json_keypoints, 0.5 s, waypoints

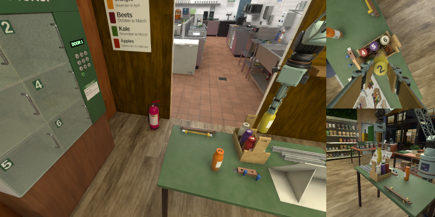R 853 -204 353, 0 1 -100, 82 -57 -1, 40. Base. Camera 66 231 814, 79 20 -57, 24 -97 0
{"arm": {"points": [853.8, -205.1, 473.2, 828.8, -187.5, 353.4, 878.0, -221.4, 353.1]}, "base": [0.0, 0.0, 0.000]}

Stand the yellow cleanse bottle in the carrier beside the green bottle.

{"arm": {"points": [854.3, -205.3, 345.9, 833.7, -191.1, 226.0, 874.6, -218.9, 225.8]}}
